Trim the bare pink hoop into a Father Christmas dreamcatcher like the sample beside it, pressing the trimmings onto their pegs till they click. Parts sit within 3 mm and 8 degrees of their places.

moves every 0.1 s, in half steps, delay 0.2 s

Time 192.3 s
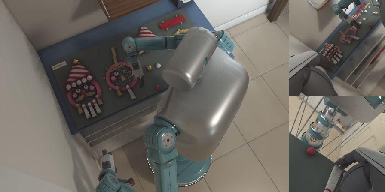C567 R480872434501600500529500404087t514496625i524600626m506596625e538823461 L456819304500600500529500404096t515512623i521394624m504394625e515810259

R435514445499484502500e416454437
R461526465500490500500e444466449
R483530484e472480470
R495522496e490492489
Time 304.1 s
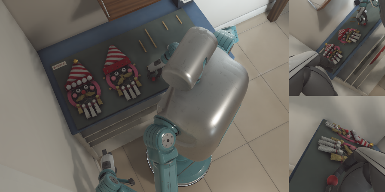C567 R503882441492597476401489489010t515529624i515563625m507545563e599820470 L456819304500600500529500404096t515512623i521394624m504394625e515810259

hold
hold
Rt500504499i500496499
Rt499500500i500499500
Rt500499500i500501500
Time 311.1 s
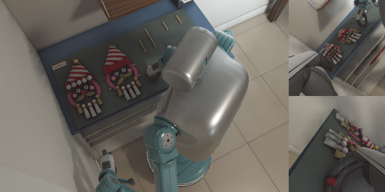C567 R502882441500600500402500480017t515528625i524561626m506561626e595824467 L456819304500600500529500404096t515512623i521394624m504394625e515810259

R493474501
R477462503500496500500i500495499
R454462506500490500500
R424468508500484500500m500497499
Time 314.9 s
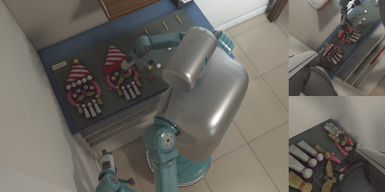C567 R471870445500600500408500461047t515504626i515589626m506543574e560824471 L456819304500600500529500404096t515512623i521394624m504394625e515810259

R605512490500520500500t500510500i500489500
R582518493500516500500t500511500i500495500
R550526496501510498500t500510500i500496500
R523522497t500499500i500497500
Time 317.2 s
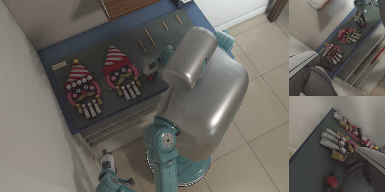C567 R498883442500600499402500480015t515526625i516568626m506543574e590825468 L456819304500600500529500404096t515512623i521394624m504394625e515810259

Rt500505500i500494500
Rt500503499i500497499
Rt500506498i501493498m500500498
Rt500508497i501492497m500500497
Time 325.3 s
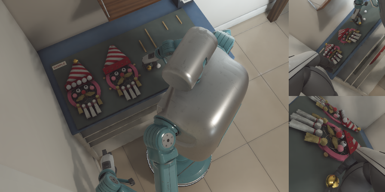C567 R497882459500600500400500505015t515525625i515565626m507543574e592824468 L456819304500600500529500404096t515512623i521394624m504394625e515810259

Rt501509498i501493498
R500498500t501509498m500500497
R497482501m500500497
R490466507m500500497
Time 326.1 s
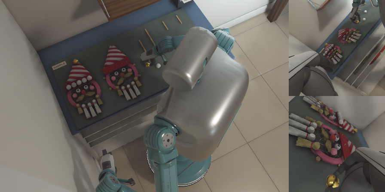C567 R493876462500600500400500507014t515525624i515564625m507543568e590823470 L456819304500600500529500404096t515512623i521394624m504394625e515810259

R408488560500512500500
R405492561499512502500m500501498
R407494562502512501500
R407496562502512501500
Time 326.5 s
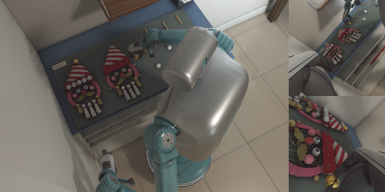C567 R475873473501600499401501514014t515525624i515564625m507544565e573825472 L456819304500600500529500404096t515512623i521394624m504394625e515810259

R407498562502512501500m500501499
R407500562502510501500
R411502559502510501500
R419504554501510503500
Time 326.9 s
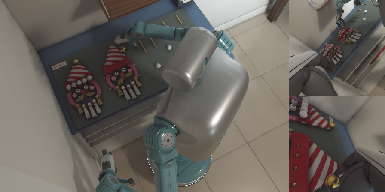C567 R455872486500600499403501522015t515525624i515564625m507545563e552822471 L456819304500600500529500404096t515512623i521394624m504394625e515810259

R444514537501508503500
R470522519
R490518509
hold
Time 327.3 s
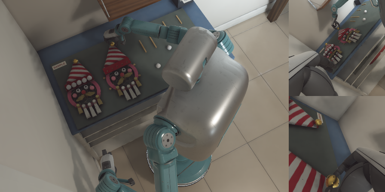C567 R441874495500600499404500528015t515525624i515564625m507545563e532814467 L456819304500600500529500404096t515512623i521394624m504394625e515810259

hold
hold
R501504503503502499500
R500508504
R499510502500502500500
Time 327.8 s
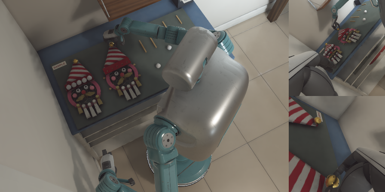C567 R440875496500600500404500528015t515525624i515564625m507545563e529812466 L456819304500600500529500404096t515512623i521394624m504394625e515810259

R500510500
R500512500
R500512500
hold
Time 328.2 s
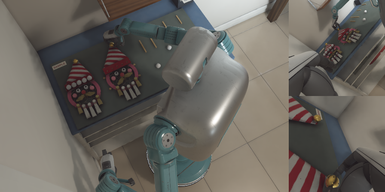C567 R440877497500600500404500529015t515525624i515564625m507545563e529812465 L456819304500600500529500404096t515512623i521394624m504394625e515810259

hold
hold
Rt500504499i500496499
Rt499500500i500499500
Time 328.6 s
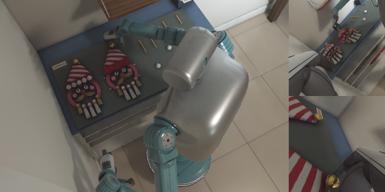C567 R440878497500600500404500529015t515525624i515564625m507545563e528812465 L456819304500600500529500404096t515512623i521394624m504394625e515810259

Rt500499500i500501500
Rt500499500i500502500
Rt500498500i500502500
Rt500497500i500503500
Rt500494500i500508500m500499504
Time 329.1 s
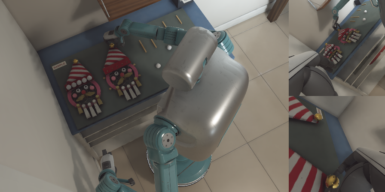C567 R440878497500600500404500529018t515523624i515566625m507545563e528812465 L456819304500600500529500404096t515512623i521394624m504394625e515810259

Rt500496500m500500506
Rt500498500m499500506
Rm499500506
R500490500m500499505
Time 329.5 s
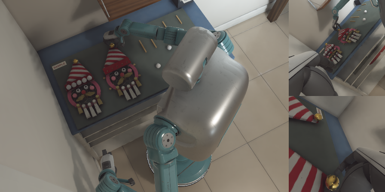C567 R440878497500600500404500529026t515519624i515574625m507545568e528812465 L456819304500600500529500404096t515512623i521394624m504394625e515810259

R500470500m500499504
R500456500
R500454500
R500466500
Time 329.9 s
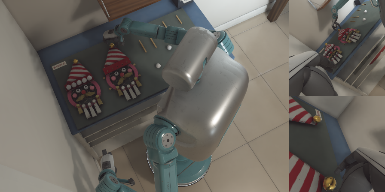C567 R440874497500600500404500529026t515518624i515575625m506544574e529812466 L456819304500600500529500404096t515512623i521394624m504394625e515810259

hold
R500496500
hold
hold
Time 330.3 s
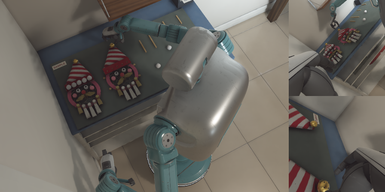C567 R440869497500600500404500529026t515518624i515575626m506544574e531812468 L456819304500600500529500404096t515512623i521394624m504394625e515810259

hold
Rt500497501i501505501m500500504
Rt500488502i501515501m499502520
Rt500478501i504520501m498523542
Rt501475498i507521499m500555544
Rt501482497i506516498m500553528
Ri505509498m502539508
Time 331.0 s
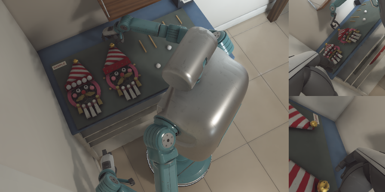C567 R440869497500600500404500529047t514506626i517589627m505547598e531812468 L456819304500600500529500404096t515512623i521394624m504394625e515810259

Rm501517500
hold
R504500500t500502501i500496501m500497500
R520502500500498500500t500507501i500490501m500490500
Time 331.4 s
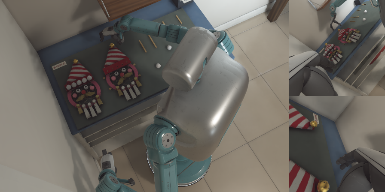C567 R440869497500600500404500529096t515489623i523604625m506602626e531812468 L456819304500600500529500404096t515512623i521394624m504394625e515810259

R542502499500496500500t500511501i500487501m500488500
R571504499500494500500t500513501i500489500m500489500
R593504497500494500500i500490500m500488500
R606506497500492500500i500490500m501488500
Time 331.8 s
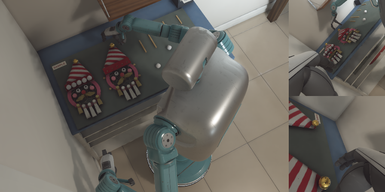C567 R444869497500600500404500528087t515494624i524595626m506596625e536815470 L456819304500600500529500404096t515512623i521394624m504394625e515810259

R611504497498490499500t499503498i500490500m501488500e618510530
R613504497498490499500t499507499i500490500m500495500
R613506497498492499500t500510500i500495500m500495500
R613506497498492499500t500511500i500496500m500496500
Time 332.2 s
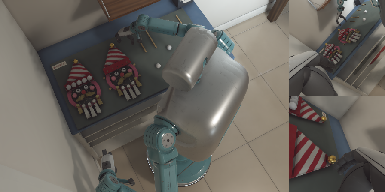C567 R465870496499600501403499523062t515504625i524582626m507581626e559820475 L456819304500600500529500404096t515512623i521394624m504394625e515810259

R611504497500490500500t500502500i500497499m500497499
R611502497500490500500t500504499i500495499m500495499
R613504497498492499500t500503500i500500499m500499500
R613504497499492497500t500503500i500501500m500499500
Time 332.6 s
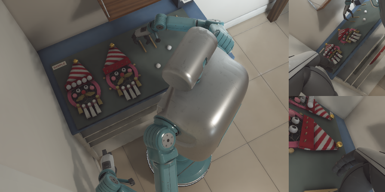C567 R486871495499600500402499517046t515515625i524576626m507576626e583816479 L456819304500600500529500404096t515512623i521394624m504394625e515810259

R611504497499490497500t500506500i500499500m500498500
R606504497498492499500t500501500i500501500m500501500
R597504499500492500500
R567514497
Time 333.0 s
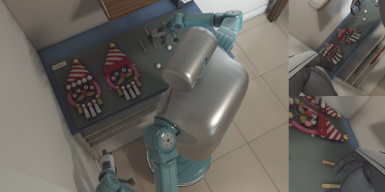C567 R512871495500600501400500510041t515518624i524574625m507574625e604802482 L456819304500600500529500404096t515512623i521394624m504394625e515810259

R536522498
R513518499498498499500
hold
hold
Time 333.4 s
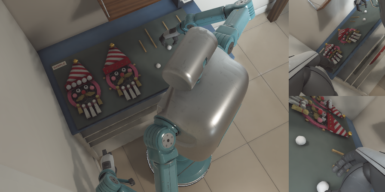C567 R527874494499600501400499506041t515519624i524575625m507575625e611788484 L456819304500600500529500404096t515512623i521394624m504394625e515810259

hold
R502516501
R502532501501502498500
R501538498
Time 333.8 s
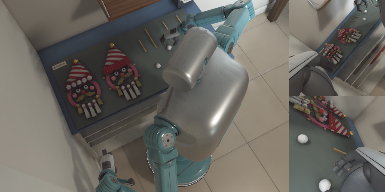C567 R527875494500600500400500505041t515519624i524575625m507575625e611788484 L456819304500600500529500404096t515512623i521394624m504394625e515810259

R500532500
R500518500
R500506500
hold
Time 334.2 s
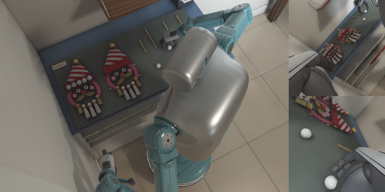C567 R528881494501600500400501506042t515519624i524575625m507575625e611795482 L456819304500600500529500404096t515512623i521394624m504394625e515810259

hold
Rt500505500i500496500m500495500
hold
Rt500505500m500495500
Rt500504500i500497500m500495500
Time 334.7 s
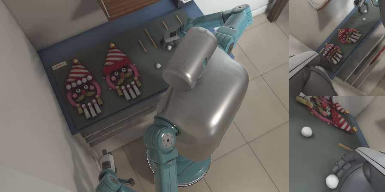C567 R528882494500600500400500506037t515521624i524573625m507572625e611795481 L456819304500600500529500404096t515512623i521394624m504394625e515810259

Rt500504500i500497500m500495500
Rt500504500i500497501m500495500
Rt500504500i500497501m500495500
Rt500504500i500496500m500495500
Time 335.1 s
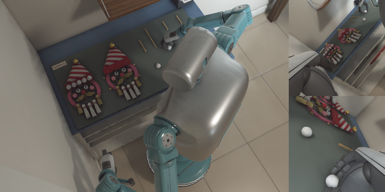C567 R528882494501600500400500506027t515526624i524569625m507566625e611795481 L456819304500600500529500404096t515512623i521394624m504394625e515810259

Rt500499500i500494500m500501500
Ri500494500m500501500
Rt500503499i500499499m500498499
Rt501509498i499499499m500495499
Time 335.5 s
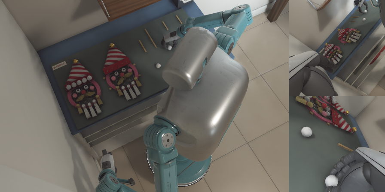C567 R528882494500600500400500506024t515526625i524565626m507564626e611795481 L456819304500600500529500404096t515512623i521394624m504394625e515810259

Ri499500499m500496499
Rt500506499
R498492499t500506499i500498499
R495474498t500507499
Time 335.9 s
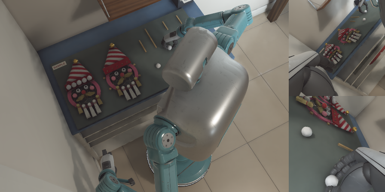C567 R528882494501600500400501506022t515528624i524565625m507563625e611795481 L456819304500600500529500404096t515512623i521394624m504394625e515810259

R480464491i500497500
R460464482
R436470472m499496499
R415478465
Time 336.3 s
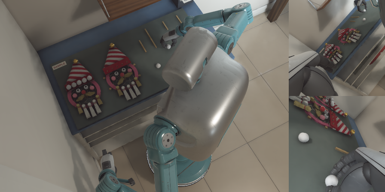C567 R525877493501600500400501506021t515528625i524565625m507563625e611793482 L456819304500600500529500404096t515512623i521394624m504394625e515810259

R403486457
R399488455499498502500t500507498
R399488455
R399488455t500508498i499497499
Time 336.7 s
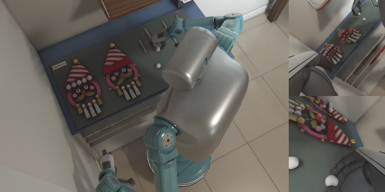C567 R507873485501600500400501506021t515528625i524565626m506563626e603807479 L456819304500600500529500404096t515512623i521394624m504394625e515810259

R399490455500500500500m500496498
R399494455
R399496455
R399496455i500496499
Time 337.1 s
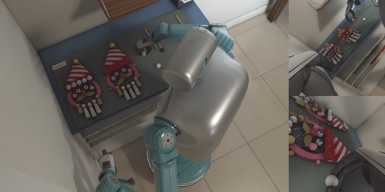C567 R486871476500600500400500505021t515528624i523565626m506563625e585820475 L456819304500600500529500404096t515512623i521394624m504394625e515810259

R399496455
R399498455
R401500456502498501500
R401502456
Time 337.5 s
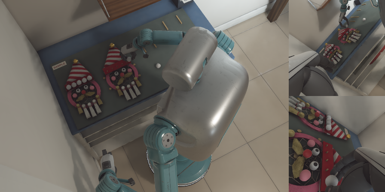C567 R465870466501600500400501505021t515528624i524565625m506563625e563826469 L456819304500600500529500404096t515512623i521394624m504394625e515810259

R403502457
R409502459499500502500
R427508468
R456518481
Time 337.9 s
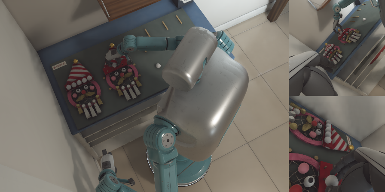C567 R444870457501600501400501504021t515528624i524565625m506563625e542825461 L456819304500600500529500404096t515512623i521394624m504394625e515810259

R480520491
R495512498
hold
hold
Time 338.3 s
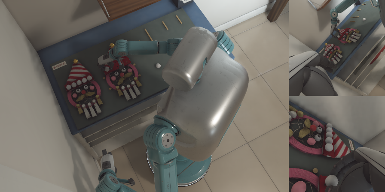C567 R436873453500600500400500504021t515528624i524565625m506563625e532823455 L456819304500600500529500404096t515512623i521394624m504394625e515810259

hold
R500504500
R500508500500498500500
R500510500
R500512500
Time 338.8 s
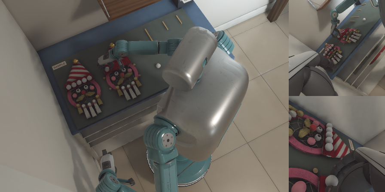C567 R436874454500600500400500504021t515528624i524565625m506563625e532823455 L456819304500600500529500404096t515512623i521394624m504394625e515810259

R500512500
R500512500
R500508500
Rt499507499i499497499
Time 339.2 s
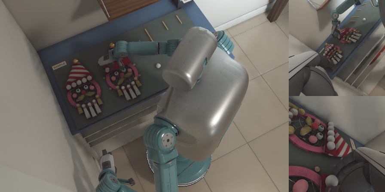C567 R436876454500600500400500504021t515528624i524565625m506563625e532823455 L456819304500600500529500404096t515512623i521394624m504394625e515810259

Ri499496499
Rt500508498
hold
Rt500504499i500498499m500498499
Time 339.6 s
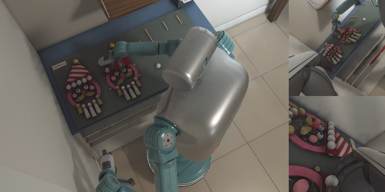C567 R436877454500600500400500504021t515528625i524565625m506563625e532823454 L456819304500600500529500404096t515512623i521394624m504394625e515810259

Rt500499500i500499500m500499500
Rt500499500i500501500m500501500
Rt500498500i500502500m500502500
Rt500498500i500503500m500503500
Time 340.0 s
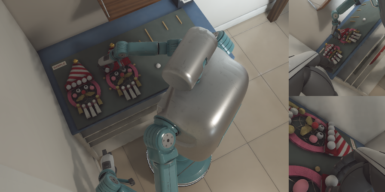C567 R435877454500600500400500503022t515527624i524565625m506563625e532823454 L456819304500600500529500404096t515512623i521394624m504394625e515810259

Rt500497500i500503500m500503500
Rt500493500i500508500m500509500
Rt501493500m500509500
hold
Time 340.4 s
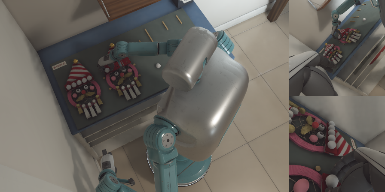C567 R436877454500600500400500504028t514524624i524569625m506567625e532823454 L456819304500600500529500404096t515512623i521394624m504394625e515810259

hold
Rt500499500
hold
R500490500
R500472500
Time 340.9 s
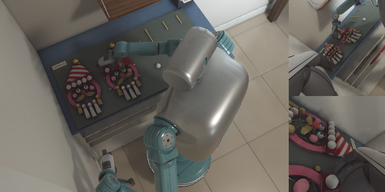C567 R436877454500600500400500504042t515518624i524575625m506575625e532823454 L456819304500600500529500404096t515512623i521394624m504394625e515810259

R500458500
R500458500
R499470502
R499486502
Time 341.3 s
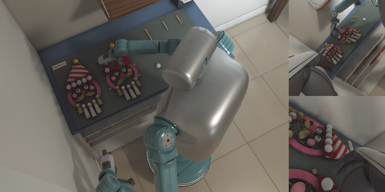C567 R436871454500600500400500504042t515518624i524575625m506575625e532823455 L456819304500600500529500404096t515512623i521394624m504394625e515810259

R500496500
hold
hold
hold
Re499506488
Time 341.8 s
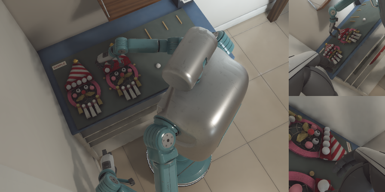C567 R436868454500600500400500504042t515518624i524575625m506575625e532822456 L456819304500600500529500404096t515512623i521394624m504394625e515810259

Re498512475
Re498516466
Re498514471
hold
